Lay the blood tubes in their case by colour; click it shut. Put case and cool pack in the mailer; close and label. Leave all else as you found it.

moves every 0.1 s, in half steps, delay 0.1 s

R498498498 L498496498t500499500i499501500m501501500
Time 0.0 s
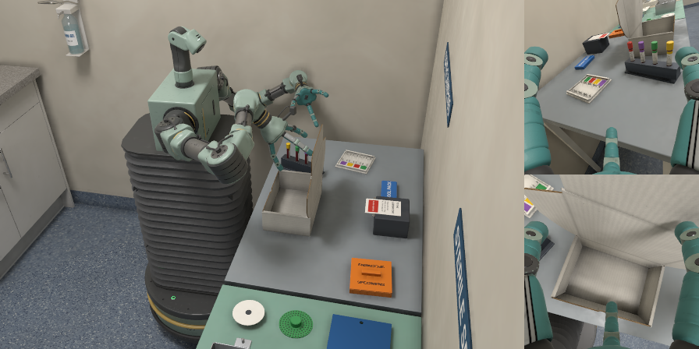C535 R515737624568573494468522408142t500418647i571541647m429541647e462703559 L536760738518507402405476480142t500582647i571459647m429459647e462786799

R496496499507498503500 L496492489503498504500t500491500i492505500m508505500
R495496497514498508500 L493484473510496510500t500488500i490506500m510506500
R488496492529496515500 L488476441518496519500t500489500i490505500m510505500
R477498484544496521500 L482468408523498524500t500492500i490505500m510505500
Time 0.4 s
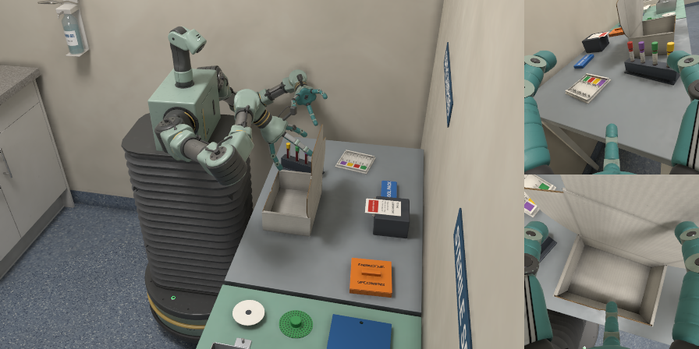C535 R515737624566575497468524408142t500418647i571541647m429541647e461704558 L536760736519510402406473479128t500572647i562464647m438464647e462786799

R461498474559498526500 L471464379527502528500t500494500i490505500m510506500e565474489
R447500463568502529500 L459464361529508529500t500495500i490506500m510506500e585468477
R433504451570504530500 L439474360532518531500t500495500i491506500m509506500e595462473
R423512442573506532500 L418492370536528532500t500493500i490506500m510506500e596458471
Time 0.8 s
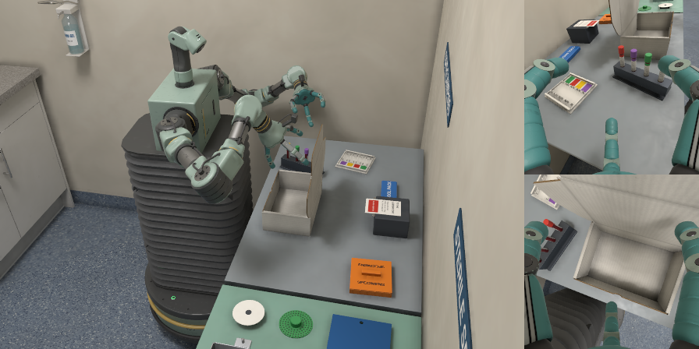C535 R509738621555581521464545418142t500418647i571541647m429541647e451713551 L532755718515526405410463476105t500564647i551470647m449471647e470782798

R415520432571510532500 L407522396537538526500t500492500i490506500m510506500
R410526424571512532500 L406552427534546518500t500491500i490506500m510506500
R406532417567514533500 L425564454526546508500t500491500i490506500m510506500
R406540413564514531500 L448558470516542499500t500492500i490506500m511506500
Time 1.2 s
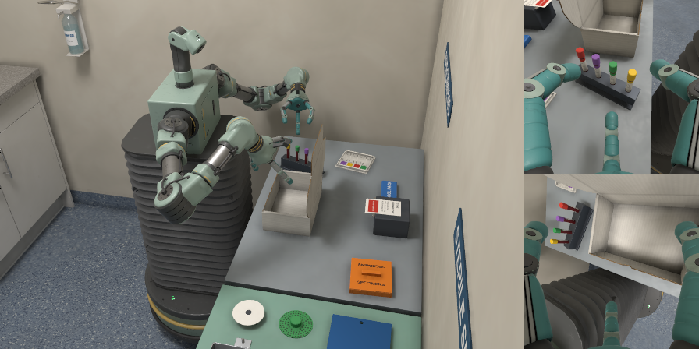C535 R496741611543577548451564441142t500418647i571541647m429541647e425723542 L518759702492544410412455486081t500554647i539477647m461477647e482776795

R412552416559516524500 L471540483507530495500t500492500i489506500m511506500
R421566422551520513500 L486520490503518495500t500489500i489506500m511506500
R439562440537524502500 Lt500488500i489506500m511506500
R459548464521522490500 Lt500488500i495503500m505503500
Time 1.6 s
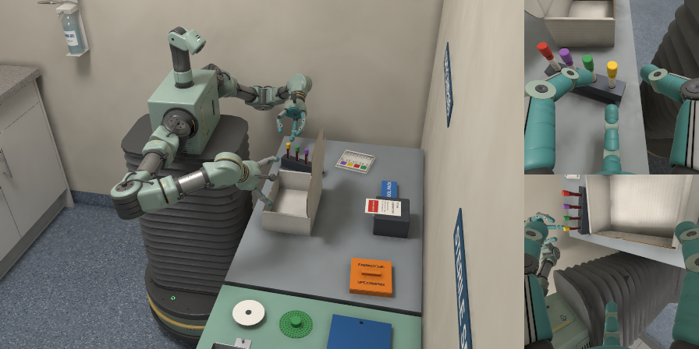C535 R483750598539564566439572467142t500418647i571541647m429541647e395719543 L513766699479548415410456498054t500543647i527484647m473484647e485775793

R479528483508518486500 Lt500487500i495503500m505503500
Lt500487500i497502500
Lt500497499i494504498m506504498
Lt500490496i485509493m515509493
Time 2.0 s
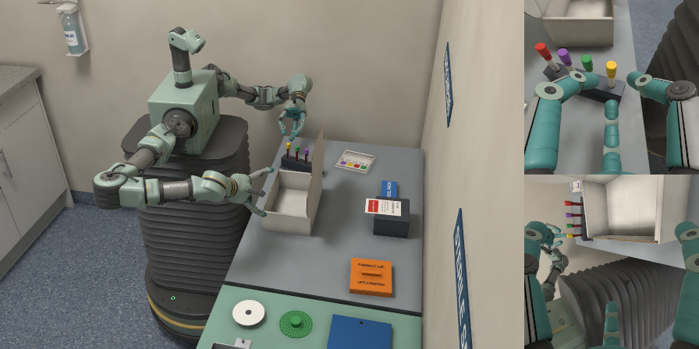C535 R480755595548557566440577477142t500418647i571541647m429541647e382713547 L513766699478549415410456498033t500527647i520488647m480488647e486775793

Lt500496499i496502499m504502499
Lt500490497i492504496m508504496
Lt500501502i508495503m492495503
Li507496503
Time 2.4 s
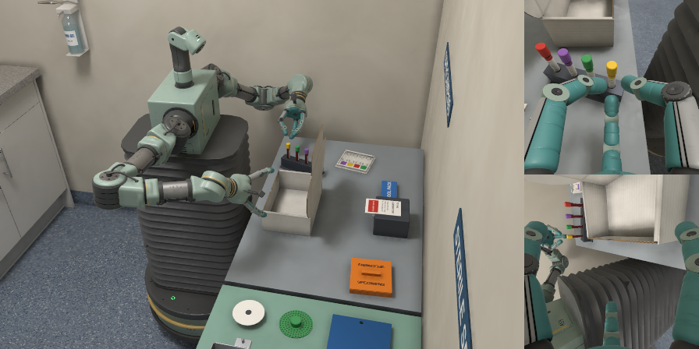C535 R480755595549557566440577477142t500418647i571541647m429541647e382713547 L513766699478549415410456498015t500519644i512493643m488493643e486775793

R496496503 L498498502
R497494505 L496496503
hold
hold
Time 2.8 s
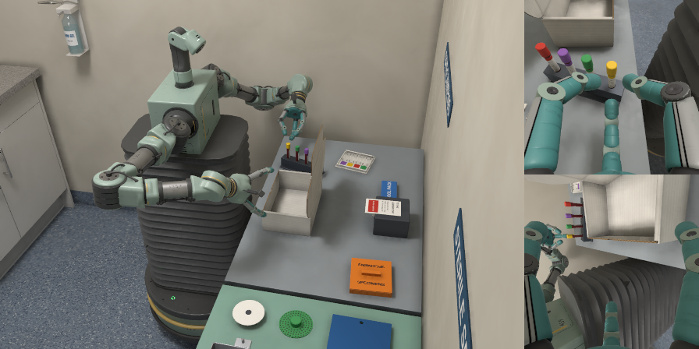C535 R480754595549557566440577477142t500418647i571541647m429541647e382713547 L513766699478549415410456498029t500523647i520489647m480489646e486775793

L498498502
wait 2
L496510490
L492524477
L488538464
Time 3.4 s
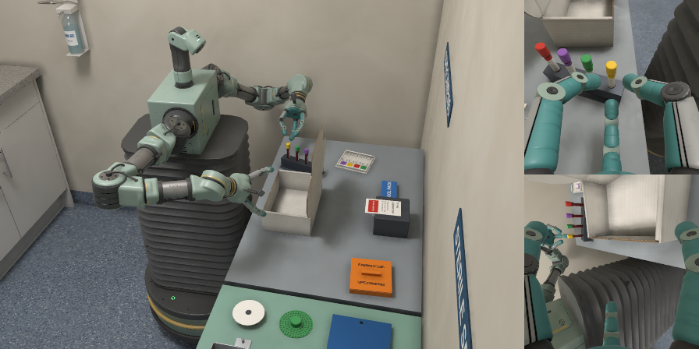C535 R480754595549557566440577477142t500418647i571541647m429541647e382713547 L513767699478549415410456498030t500523647i520489647m480488646e486775793

L484546456
L487542460
L488534468
L492526475e496524476
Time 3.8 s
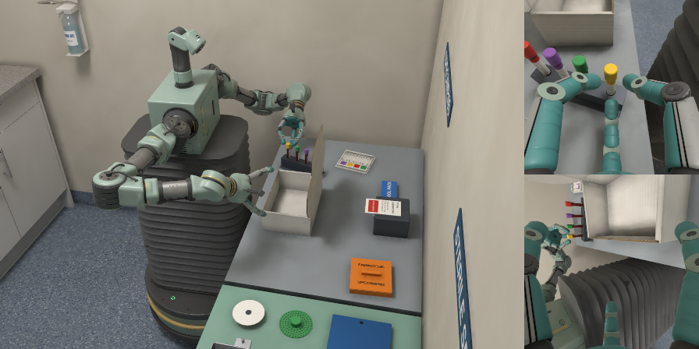C535 R480754595549557566440577477142t500418647i571541647m429541647e382713547 L511774692478549415410456498030t500523647i520489647m480488646e485780788

L493520481
L494514487
hold
hold
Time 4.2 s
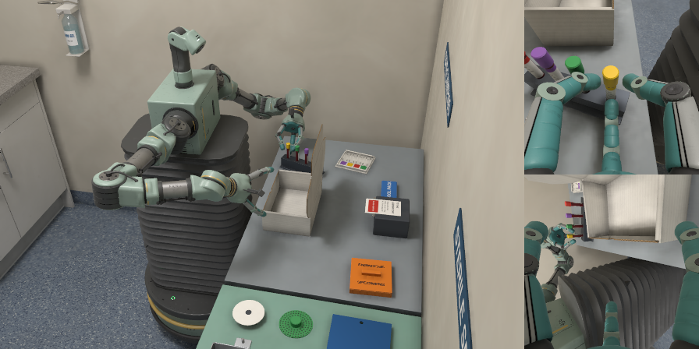C535 R480754595549557566440577477142t500418647i571541647m429541647e382713547 L510777689478549415410456498030t500523647i520489647m480488646e484783786

hold
hold
Lt500495501i496502500
Lt500491498i492505496
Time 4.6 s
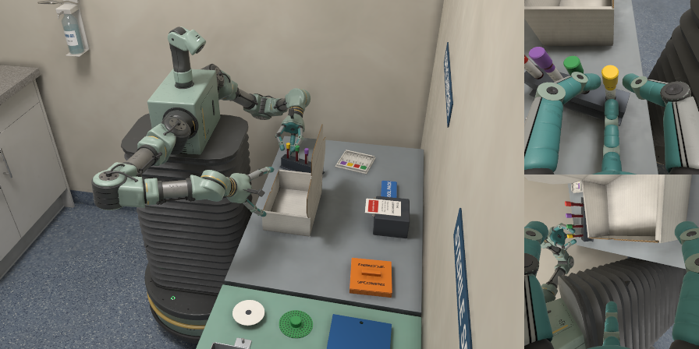C535 R480754595549557566440577477142t500418647i571541647m429541647e382713547 L510777689478549415410456498030t500523647i520489647m480488646e484783786

Lt500490497
Lt500489496i492505496
Lt500491497i492504496
Li493505496
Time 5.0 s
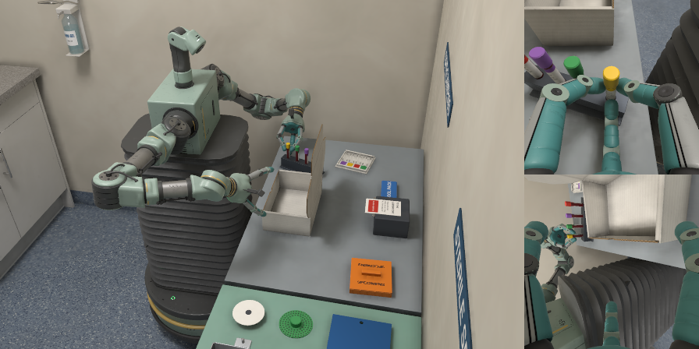C535 R480754595549557566440577477142t500418647i571541647m429541647e382713547 L510777689478549415410456498019t500513645i513492644m480488646e484783786

Lt500494498
Lm501501500
Li494506496
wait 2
L500482500
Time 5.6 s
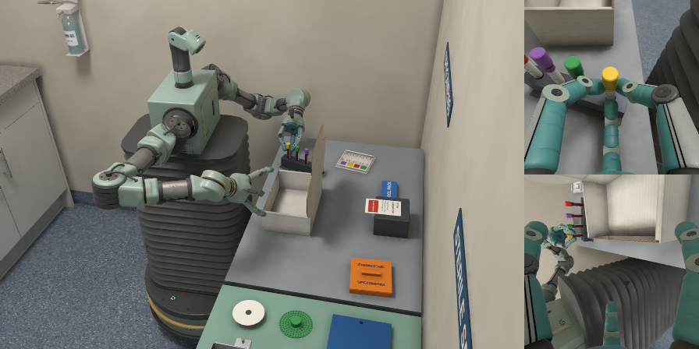C535 R480754595549557566440577477142t500418647i571541647m429541647e382713547 L510777689478549415410456498018t500512645i512491644m480488646e484783786

L500464500
L498442500
L498430500
L496432501
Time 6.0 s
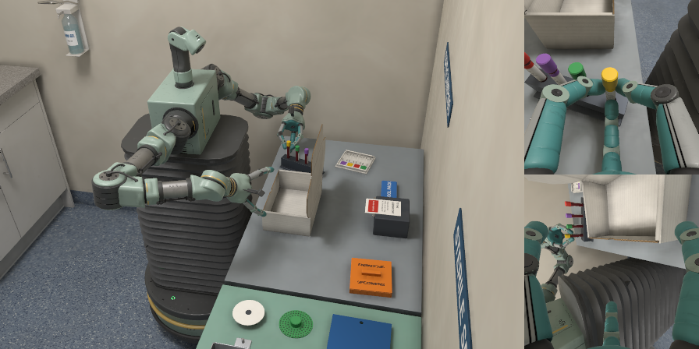C535 R480754595549557566440577477142t500418647i571541647m429541647e382713547 L510773689478549416410456498018t500512645i512491644m479488647e486781786

L498442500
L498462502
L498478502
hold
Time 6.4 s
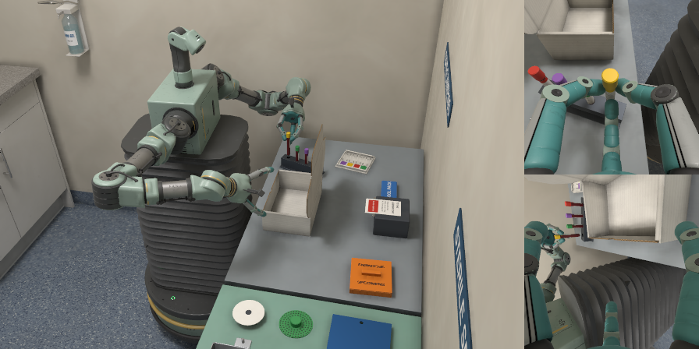C535 R480754595549557566440577477142t500418647i571541647m429541647e382713547 L510764689478549415410456498017t500512645i512491643m480488646e491777785

hold
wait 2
R498496502 L498496502
R498486502e502498498 L498488502e499492494
R498474502e502484498 L498474502e499480494
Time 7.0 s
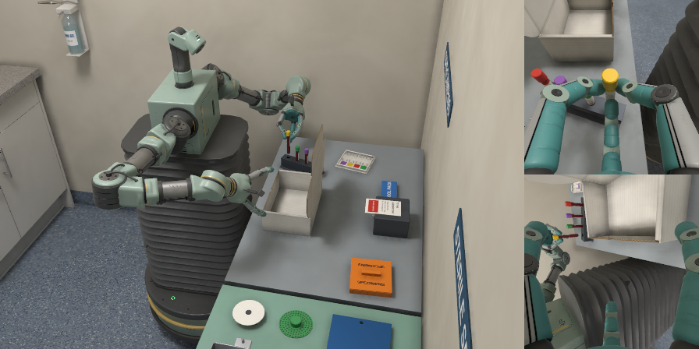C535 R480754595549557566440577477142t500418647i571541647m429541647e382713547 L510763689478549415410456498017t500512645i512491643m480488646e491777785

R498458502e502466498 L498458502e499462496
R498444502e502452500 L498444502e502448498
R498432502e502444500 L498432502e506438499
R498428502e502442500 L498428502e508436497
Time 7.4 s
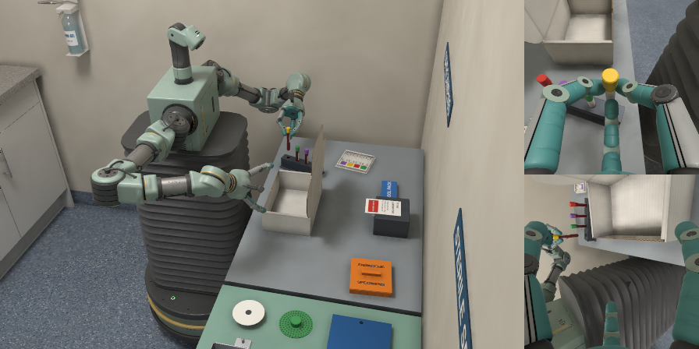C535 R480749595549557566440577477142t500418647i571541647m429541647e382710547 L510758689478549415410456498017t500512645i512491643m480488646e491773784

R498432502e502442500 L498432502e506438497
R498440502e502444500 L498440502e502442498
R498440502e504444499 L498442502e500444500
R498444502e504446499 L498444502e500444500
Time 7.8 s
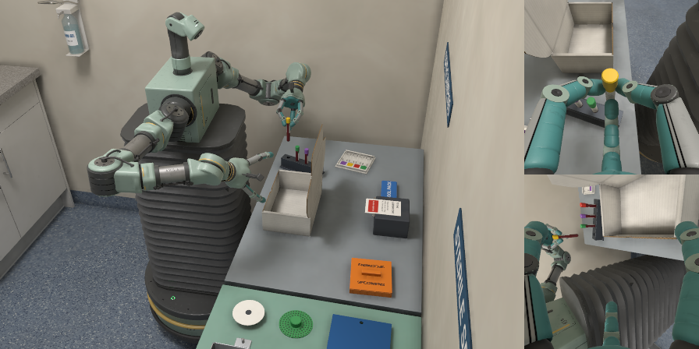C535 R480739595549557566440577477142t500418647i571541647m429541647e381700547 L510748689478549415410456498017t500512645i512491643m480488646e492763784

R498440502e504446499 L498442502e500444500
R496440503e502446500 L498440502e502442498
R498438502e502444500 L498440502e502442498
R498442502e504444499 L498442502e500444498
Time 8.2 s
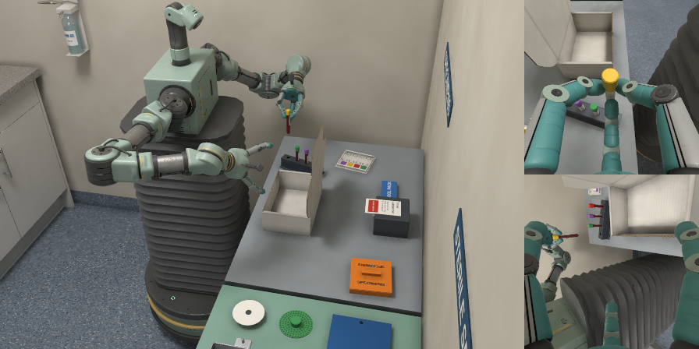C535 R480730595549557566440577477142t500418647i571541647m429541647e381692547 L510740689478549415410456498017t500512645i512491643m480488646e492755784

R498442502e504444499 L498442502e500442500
R498444502e504444499 L498444502e498444500
R498440502e504444499 L498440502e500442500
R498440502e504444499 L498442502e500442498
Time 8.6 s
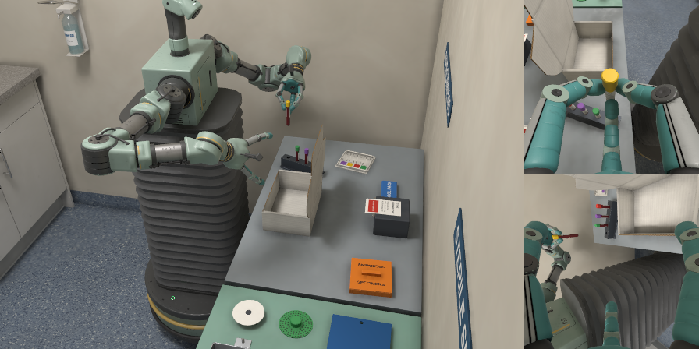C535 R480722595549557566440577477142t500418647i571541647m429541647e381683547 L510731689478549415410456498017t500512645i512491643m480488646e492746784

R498442502e504444499 L498442502e500442498
R498448502e504444497 L498448502e496446499
R498460502e504450497 L498460502e494454501
R496474503 L498474502
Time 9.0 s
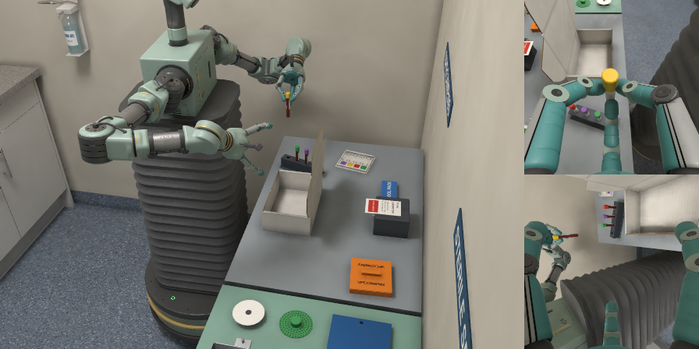C535 R480713595549557566440577477142t500418647i571541647m429541647e381674547 L510722689478549415410456498017t500512645i512491643m480488646e492737784

hold
hold
hold
hold
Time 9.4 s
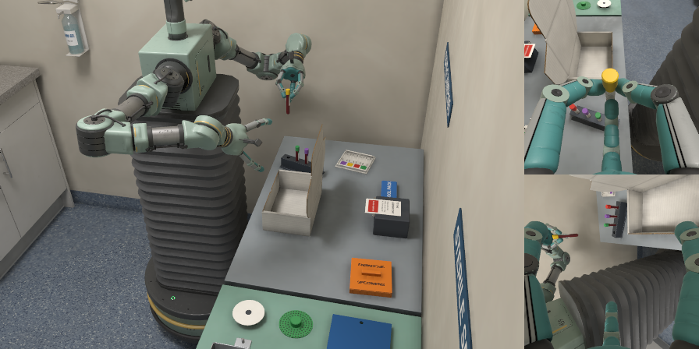C535 R480711595549557566440577477142t500418647i571541647m429541647e382670547 L510720689478549415410456498017t500512645i512491643m480488646e491734784

B502493498
B506481496
L497496496 B511466493
B514454490
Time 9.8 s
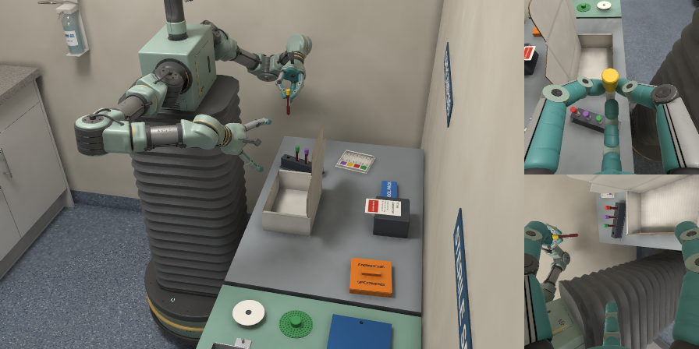C535 R479710592549558565440577477142t500418647i571541647m429541647e381670544 L510719686478548415410456499017t500512645i512491643m480488646e492734781

B516446488
B517444487
B516448488
R496492511 B513457490
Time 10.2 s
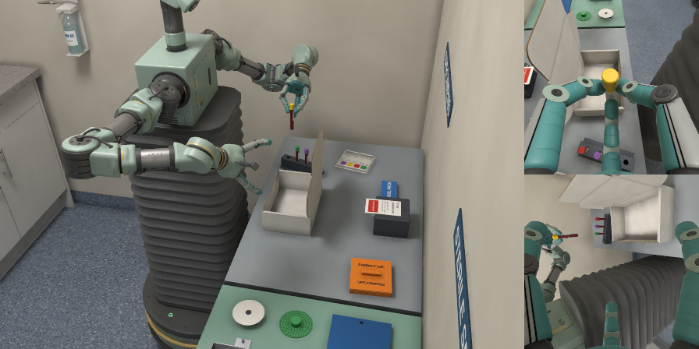C535 R479711564551557564439577480142t500418647i571541647m429541647e379670524 L513719656475549417410456502017t500512645i512491643m480488646e497734757

B509470494
B504486497
L498498514
hold
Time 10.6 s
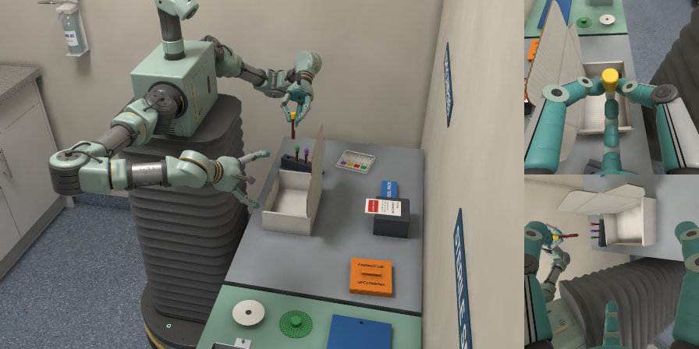C535 R477711552552557563439577481142t500418647i571541647m429541647e376670511 L513719644474549417410456503017t500512645i512491643m480488646e499734743

hold
hold
hold
hold
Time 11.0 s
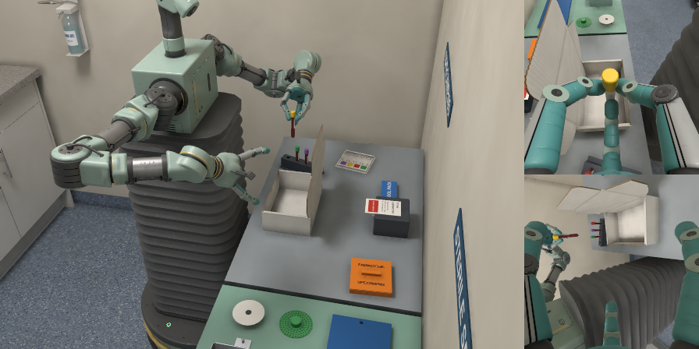C535 R477710555552558563439577480142t500418647i571541647m429541647e376670511 L513719647473548417410456503017t500512645i512491643m480488646e499734742

hold
hold
hold
hold
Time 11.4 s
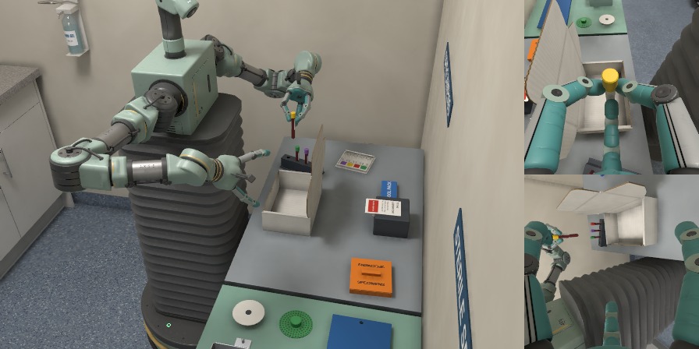C535 R477710554552557563439577481142t500418647i571541647m429541647e376670511 L513719646474549417410456503017t500512645i512491643m480488646e499734742

hold
hold
hold
L498480502504500501500
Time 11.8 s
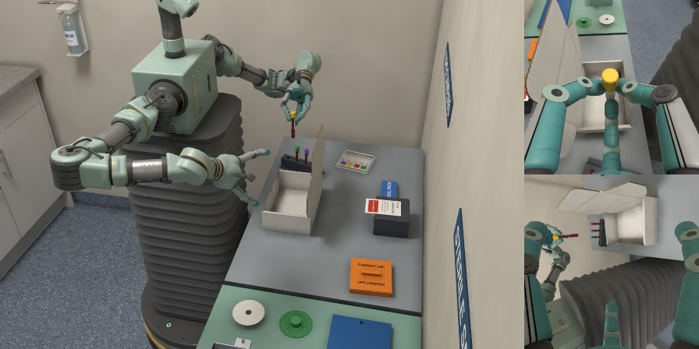C535 R477710554552557563439577481142t500418647i571541647m429541647e376670511 L513719646474549417410456503017t500512645i512491643m480488646e499734742

L501460506513498502500
L514436510529498503500
L529424517545500504500
L555442523559502502500
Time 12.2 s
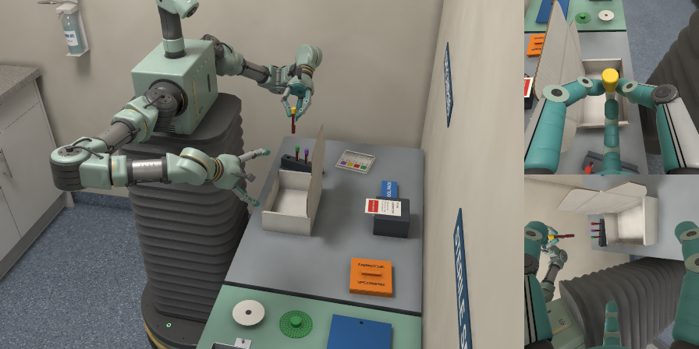C535 R477710554552557563439577481142t500418647i571541647m429541647e376670511 L514714646473555421411455499017t500512645i512491643m480488646e504729741

L574472530569506498500
L593510532574508495500
L606540536576512491500
L614564539577516489500
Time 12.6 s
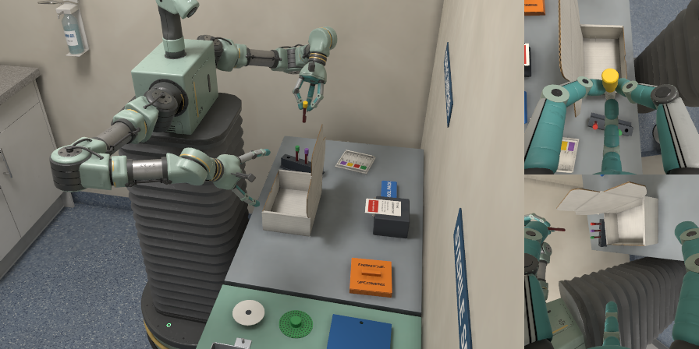C535 R477710554552557563439577481142t500418647i571541647m429541647e376670511 L525711651471579446410458487017t500512645i512491643m480488646e518706737

L617582543576520485500
L617594544574522483500
L614604549572522481500e533432409
L609610556570524480500
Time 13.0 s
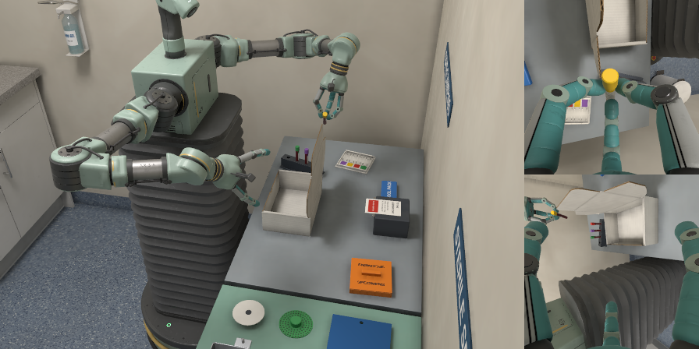C535 R477710554552557563439577481142t500418647i571541647m429541647e376670511 L543725657473595484406470482017t500512645i512491643m480488646e525688729

L602616561567524478500
L593620569563524477500e516482416
L584626573559524476500e511502423
L572632577552524475500e505516438
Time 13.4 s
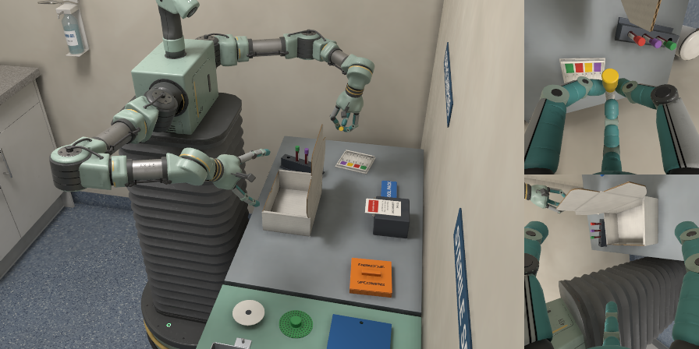C535 R477710554552557563439577481142t500418647i571541647m429541647e376670511 L559742667483596521402486486017t500512645i512491643m480488646e529682715

L560634575546522474500e503534447
L544630567536520473500e501546461
L528620556528516477500e497552472
L515596540519512480500
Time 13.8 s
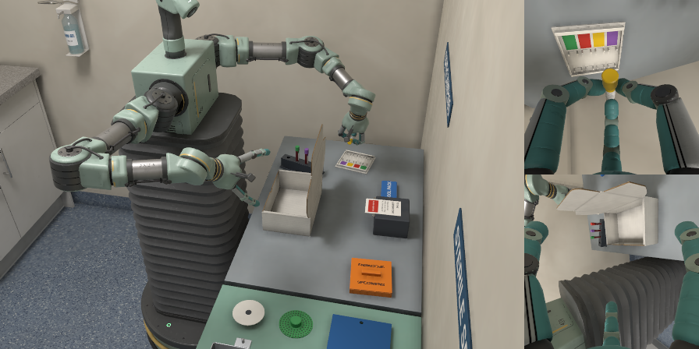C535 R477710554552557563439577481142t500418647i571541647m429541647e376670511 L569763679499590544400501495017t500512645i512491643m480488646e530685707

L506570525512508486500
L502540514
hold
hold
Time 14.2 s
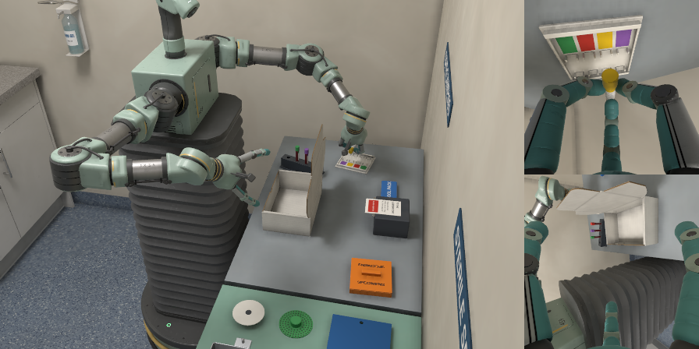C535 R477710554552557563439577481142t500418647i571541647m429541647e376670511 L571774683507586550400508500017t500512645i512491643m480488646e529691705

hold
hold
L496516503500502498500
L495536505502502498500
L493556507504502497500
